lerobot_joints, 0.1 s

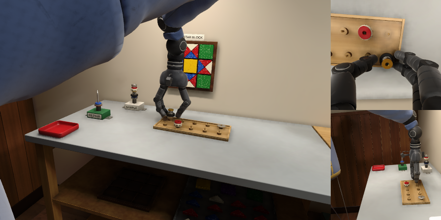R joints 116 11 -117 92 -65 25 62, 785 67 45, -2 3 -100, -33 94 3, 37, tips 0 -31 177, 15 29 178, -15 29 178. Torso joints 464. Camera 105 -457 331, 74 60 -31, 64 -77 3
{"j1.pos": 115.7, "j2.pos": 10.5, "j3.pos": -117.4, "j4.pos": 92.2, "j5.pos": -65.1, "j6.pos": 25.4, "j7.pos": 61.8, "grip.pos": 24, "thumb_x.pos": 0.0, "thumb_y.pos": -30.7, "thumb_z.pos": 176.8, "index_x.pos": 15.2, "index_y.pos": 29.0, "index_z.pos": 178.1, "middle_x.pos": -15.2, "middle_y.pos": 29.1, "middle_z.pos": 178.3, "t1.pos": 464.3}

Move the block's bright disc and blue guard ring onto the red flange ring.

{"j1.pos": 116.2, "j2.pos": 10.5, "j3.pos": -117.1, "j4.pos": 92.0, "j5.pos": -65.6, "j6.pos": 26.1, "j7.pos": 61.6, "grip.pos": 24, "thumb_x.pos": 0.0, "thumb_y.pos": -30.8, "thumb_z.pos": 176.8, "index_x.pos": 15.2, "index_y.pos": 28.3, "index_z.pos": 178.0, "middle_x.pos": -15.2, "middle_y.pos": 29.3, "middle_z.pos": 178.3, "t1.pos": 464.4}
